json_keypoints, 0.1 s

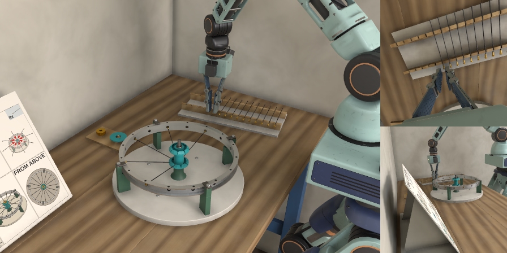R 518 -192 57, 0 0 -100, -99 -15 0, 12. Base. Camera -59 972 752, 42 -75 -51, -86 -51 3
{"arm": {"points": [518.0, -192.5, 177.5, 533.9, -190.0, 57.5, 502.3, -194.7, 57.5]}, "base": [0.0, 0.0, 0.000]}

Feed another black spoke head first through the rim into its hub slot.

{"arm": {"points": [516.2, -192.3, 167.5, 532.5, -189.9, 47.6, 500.9, -194.6, 47.4]}}
